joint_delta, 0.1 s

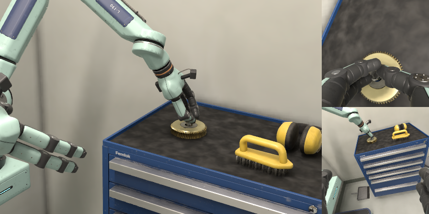R joints 2 16 0 97 17 92 -28, 536 -89 1238, -4 89 -45, 96 -10 -28, 152, tips 0 -92 177, 15 90 178, -15 90 178. L joints 72 11 45 114 -83 43 120, 499 633 1022, 30 43 -85, 40 -86 -30, 0, tips 0 13 175, 15 1 174, -15 -16 179. Torso joints 502. Camera 1158 -756 1636, -45 82 -36, 87 49 3

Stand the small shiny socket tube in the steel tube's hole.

L505496500502506495496500t500487494i500503498m500521491
